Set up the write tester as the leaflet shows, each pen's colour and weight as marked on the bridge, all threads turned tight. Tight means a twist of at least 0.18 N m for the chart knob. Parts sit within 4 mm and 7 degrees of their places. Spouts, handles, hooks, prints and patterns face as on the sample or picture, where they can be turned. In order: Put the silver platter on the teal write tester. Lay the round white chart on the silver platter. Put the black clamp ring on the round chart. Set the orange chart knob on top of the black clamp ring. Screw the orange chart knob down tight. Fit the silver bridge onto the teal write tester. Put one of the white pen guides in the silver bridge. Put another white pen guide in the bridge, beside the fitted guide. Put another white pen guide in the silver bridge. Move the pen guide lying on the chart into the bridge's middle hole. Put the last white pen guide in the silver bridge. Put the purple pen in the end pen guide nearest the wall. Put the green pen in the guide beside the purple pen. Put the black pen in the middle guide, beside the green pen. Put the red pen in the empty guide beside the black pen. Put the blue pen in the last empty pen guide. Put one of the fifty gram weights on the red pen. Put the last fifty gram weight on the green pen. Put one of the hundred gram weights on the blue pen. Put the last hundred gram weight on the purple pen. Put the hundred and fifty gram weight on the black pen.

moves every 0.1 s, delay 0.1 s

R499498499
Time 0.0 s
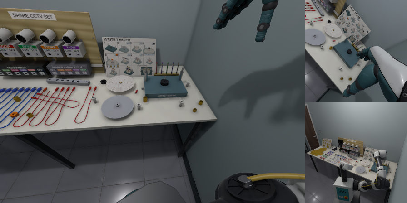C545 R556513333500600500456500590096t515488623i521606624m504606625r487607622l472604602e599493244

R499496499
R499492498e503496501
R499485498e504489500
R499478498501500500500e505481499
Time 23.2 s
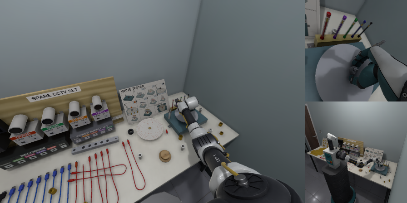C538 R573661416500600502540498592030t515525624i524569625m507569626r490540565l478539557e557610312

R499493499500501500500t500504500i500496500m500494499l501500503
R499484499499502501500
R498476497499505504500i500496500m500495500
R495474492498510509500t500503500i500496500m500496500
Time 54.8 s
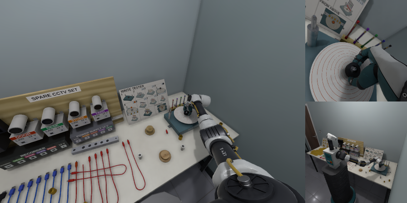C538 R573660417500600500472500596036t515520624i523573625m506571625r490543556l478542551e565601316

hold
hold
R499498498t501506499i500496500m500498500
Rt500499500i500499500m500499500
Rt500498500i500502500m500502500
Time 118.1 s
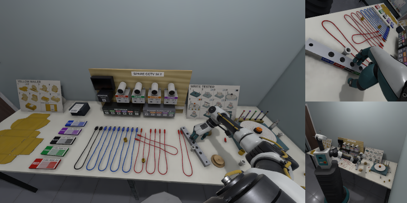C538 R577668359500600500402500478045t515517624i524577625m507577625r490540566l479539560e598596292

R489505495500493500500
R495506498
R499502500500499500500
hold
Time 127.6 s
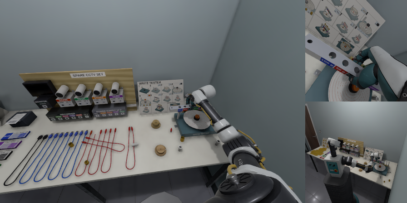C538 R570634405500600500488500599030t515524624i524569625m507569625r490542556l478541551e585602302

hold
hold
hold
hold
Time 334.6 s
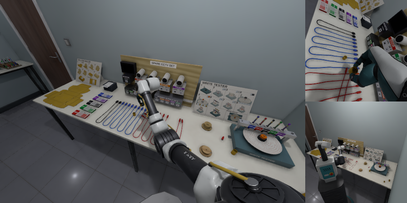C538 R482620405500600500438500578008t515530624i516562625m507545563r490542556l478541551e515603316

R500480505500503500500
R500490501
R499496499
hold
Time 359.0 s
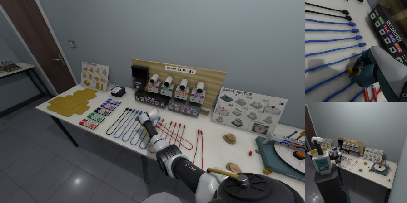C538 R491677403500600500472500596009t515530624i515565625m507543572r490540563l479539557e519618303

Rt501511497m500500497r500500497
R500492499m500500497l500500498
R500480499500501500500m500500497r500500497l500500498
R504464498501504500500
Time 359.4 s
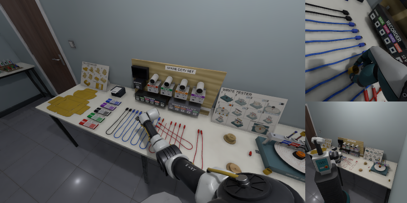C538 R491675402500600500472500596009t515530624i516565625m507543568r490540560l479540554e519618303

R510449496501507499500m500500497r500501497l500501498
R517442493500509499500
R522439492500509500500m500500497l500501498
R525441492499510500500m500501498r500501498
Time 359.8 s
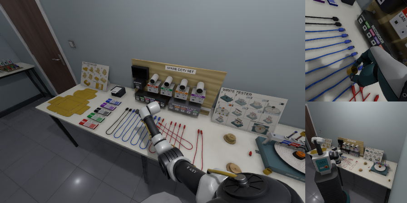C538 R497655401500600501482499598009t515530624i516565625m507543565r490541558l479541552e522620301

R527440492500510500500
R526441492499510500500
R527440492500510500500m500501499r499502499l500501500
R525443492499509499500
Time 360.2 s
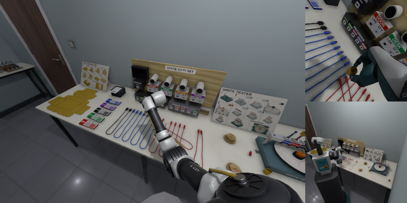C538 R507633398499600500495500600009t515530624i516565625m507545563r490542556l478541551e527619304

R524447492500508499500
R519456493500507500500
R515466495500506500500
R508478496
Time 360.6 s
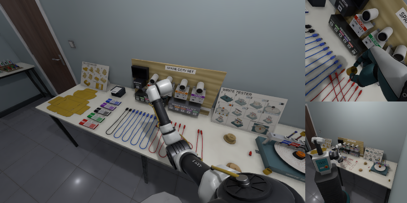C538 R515617396500600501505499600010t515530624i516565625m507545563r490543556l478542551e530615309

hold
hold
hold
hold
R500498499
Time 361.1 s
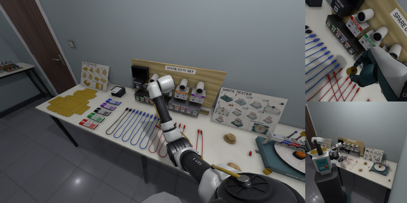C538 R516614395500600500506500600010t515530624i516565625m507545563r490543556l478542551e530614310

B500499499
B498495494
B496489487
B494483479
B493478472
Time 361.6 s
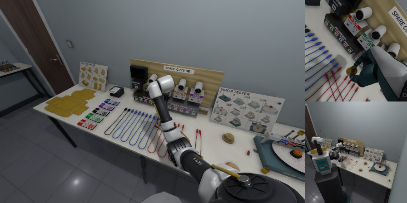C538 R517614396500600500506500600010t515530624i516565625m507545563r490543556l478542551e534614310

B490473466
B488468460
B487464455
B486460450
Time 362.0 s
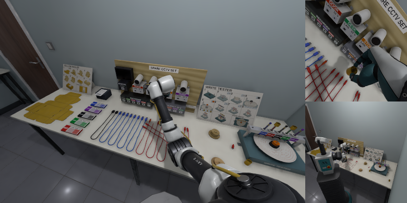C538 R517615396500600500506500600010t515530624i516565625m507545563r490543556l478542551e535614309

B484458446
Rt502511497i501489497 B483456444
B482454442
B482452440
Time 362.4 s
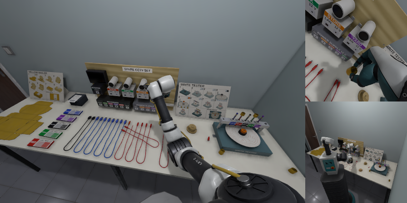C538 R516615395500600500506500600010t515530624i515565625m507545563r490543556l478542551e535614309

B482452440
B482453440
B482454441
B483456444
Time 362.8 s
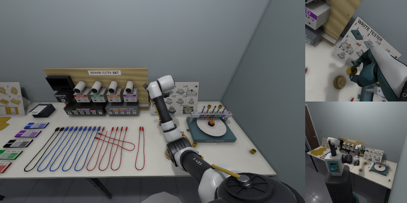C538 R516615395500600500506500600010t516530624i515565625m507545563r490543556l478542551e534614309

B484459448
B486463453
B487466457
B489470462
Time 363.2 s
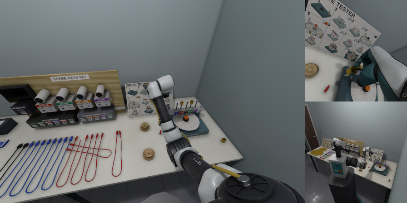C538 R515614395500600500506500600010t516530624i515565625m507545563r490543556l478542551e532614309

B491475468
B493480475
B495485482
B497491489
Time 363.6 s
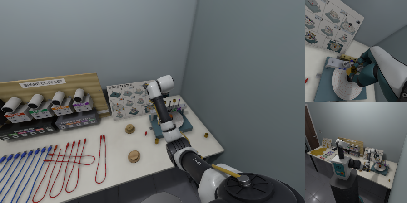C538 R515614395500600500506500600010t516530624i515565625m507545563r490543556l478542551e530614310

hold
hold
hold
Rt500510498
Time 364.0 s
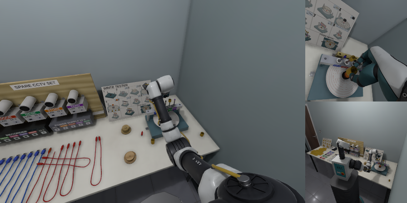C538 R515614395500600500506500600010t516530624i515565625m507545563r490543556l478542551e529614310

hold
hold
hold
hold
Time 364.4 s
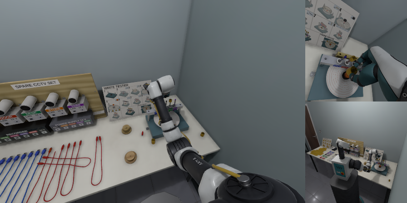C538 R516615396500600500506500600010t515530625i515565625m507545563r490543556l478542551e530614310

hold
R496498509
R494498520
R491498532
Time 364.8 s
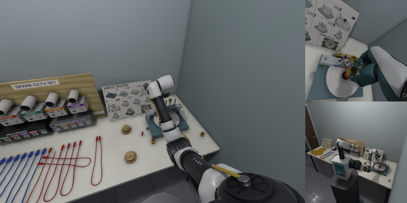C538 R515615398500600500506500600010t515530625i515564625m507545563r490543556l478542551e529612312

R489500535
R491505526
R495510512
R499508502
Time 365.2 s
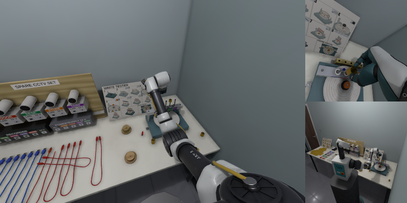C538 R512616409500600499506501600010t515530625i515564625m507545563r490543556l478542551e525606316

hold
hold
hold
hold
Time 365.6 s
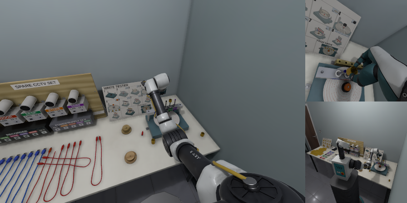C538 R512618410500600500506500600010t515530625i515564625m507545563r490543556l478542551e525607316

hold
hold
R494501497499500499500
R488504497499500497500
R488507497
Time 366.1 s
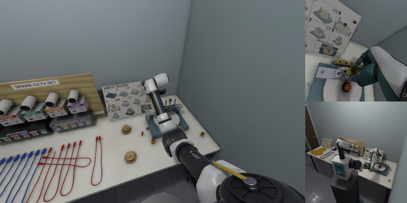C538 R510619409501600499506501600010t515530625i515564625m507545563r490543556l478542551e523606316

R493507499
R498508500
R498508500
R498505500
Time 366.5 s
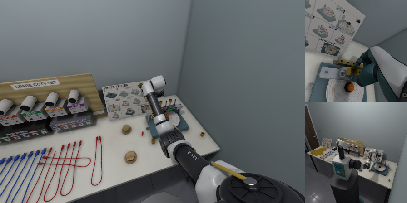C538 R509623410503600499506501600010t515530625i515564625m507545563r490543556l478542551e522607315

hold
hold
hold
hold
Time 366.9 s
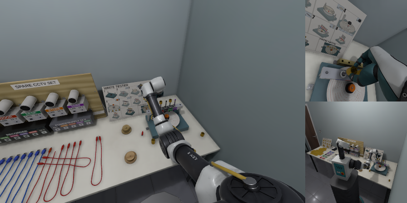C538 R508624410503600499506501600010t515530625i515564625m507545563r490543556l478542551e522607315

hold
Rt500506499i501494499
Rt501500500i500499500
Rt500498500i500502500
Rt500496500i500504500
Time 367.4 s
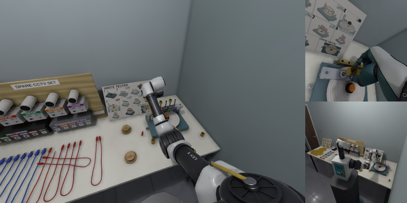C538 R508624410503600499506501600011t515529625i515565625m507545563r490543556l478542551e522607315

Rt500494500i500506500m500500502r500499502l500499501
Rm500499506r501497503l501498505
Ri500501500r500499505l500499503
Rt500499500m499500506r500499503l501499506
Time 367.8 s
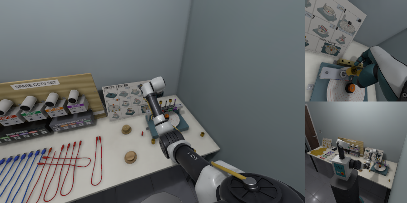C538 R508624410503600499506501600020t515523625i515571625m507544566r490541558l478540554e522607315

Ri500499500m499500506r500501505l501499504
Rm500500502r500499505
Rt500501499m500500502r500499505l500500502
Rm500500502l500500501
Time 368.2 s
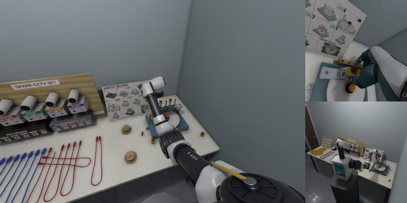C538 R508624410503600499506501600020t515523625i515570625m506544572r490541564l479539558e522607315

R500492498t500499500i500501500l500500501
R500481498500501500500
R509476495500504500500m500500501
R525481489500510500500
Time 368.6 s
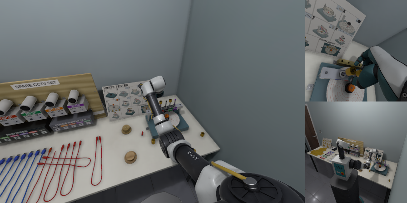C538 R508620410502600499507501600021t515522625i515571626m506544574r490540566l479539559e522606316

R540495483500516500500
R548510481500518500500
R549521480500518500500
R549525480500518500500
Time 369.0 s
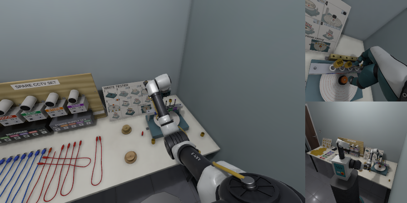C538 R523620404502600499526501597021t515522625i515572626m506544574r490540566l479539559e533612312

R547525480501518500500
R547525481501518500500
R548526480500519500500
R548526481500519500500
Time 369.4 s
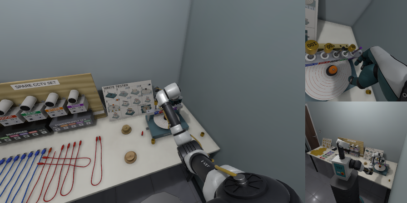C538 R542631397501600500548500588021t515522625i515572626m506544574r490540566l479539559e548619305

R549526480500518500500
R548526481500518500500
R548525480500518500500
R547526481500518500500
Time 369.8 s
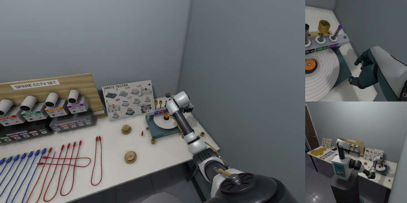C538 R560641390501600499568500573021t515522625i515572626m506544574r490540566l479539559e563620297

R548526480501518500500
R548526481500518500500
R547526481500518500500
R547528481500519500500
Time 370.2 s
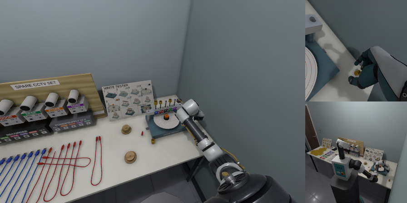C538 R578652383500600499583500555021t515522625i515572626m506544574r490540566l479539559e577617291

R543530482501518500500
R535530486501516500500
R524528490500512500500
R513523494500509500500
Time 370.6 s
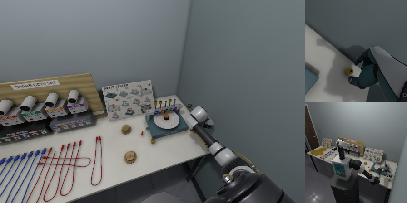C538 R594664377500600500594500535021t515522625i515572626m506544574r490540566l479539559e582616287

R504515497500505499500
hold
hold
R499498500500500500500
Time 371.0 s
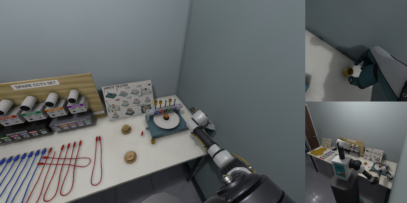C538 R596669376500600500596500529021t515522625i515572626m506544574r490540566l479539559e580617287

hold
R499500500
R500506500
R501513501
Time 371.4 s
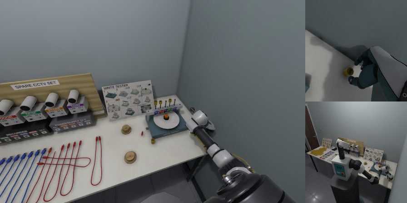C538 R596670377500600500596500529021t515522625i515572626m506544574r490540566l479539559e579618288

R500517501
R499515500t500507500i500495500
R499509499
R500504499i500494500
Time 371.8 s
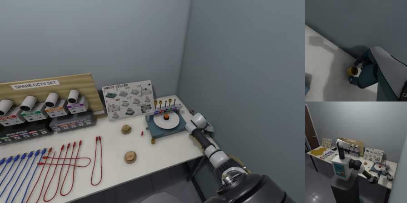C538 R596677377500600500596500529015t515527625i515568626m506544574r490540566l479539559e576620288

R500500500t500506500i500494500
Rt500500499i500494500
Rt500502499i500498499
Rt501506498i501494498m500500499r500500499
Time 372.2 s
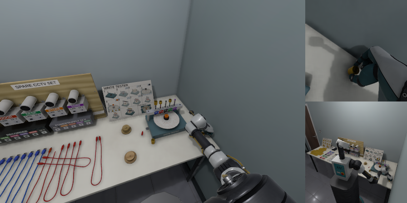C538 R597677377500600500596500529012t515527625i515564626m506544574r490540566l479539559e576620288

Rt501512497i501492497m500500497r500500497l500500497
Rt501514497i501489497l501500497
Rm500500497r500500497
Rt501512497i502489497m500500497r500500497l501501498
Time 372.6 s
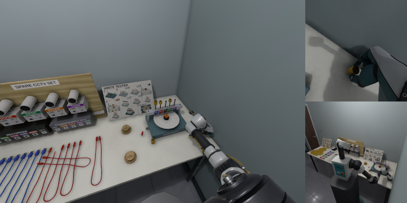C538 R597677377500600500596500529010t515530624i515564625m506544571r490540563l479539557e576620288

Rm500500497l501501498
Rm500500497r500500497l500500498
Rm500500497r500500497l500500498
R499498500
